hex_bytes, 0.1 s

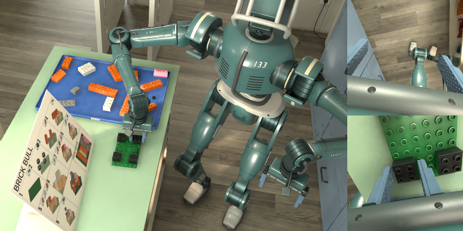R -45 1308 1067, -1 100 3, -99 -1 10, 39. L 416 1115 717, 0 100 0, -83 0 56, 110. Base. Camera 1335, 6 74 68, 100 -8 0

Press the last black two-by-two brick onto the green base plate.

800800800800800800961800800800800800800000800800800
